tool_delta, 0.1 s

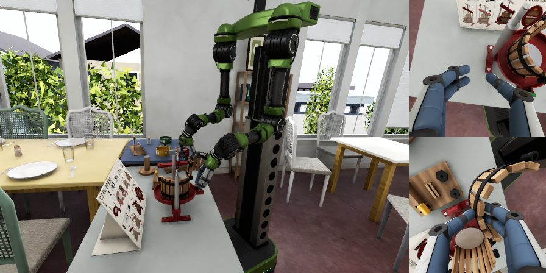R -76 467 1165, 16 99 1, 98 -16 -12, 6, tips 0 -12 144, 12 12 147, -12 11 146. L -5 445 827, -47 87 -16, -22 5 97, 27, tips 0 23 145, 12 -22 147, -12 -21 146. Base. Camera 1386, 1 27 96, 100 -5 0

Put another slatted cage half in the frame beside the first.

R444505458502496530494t500528483i500473486m500475487 L500500500500500500501i500499500m500500500 B500500500
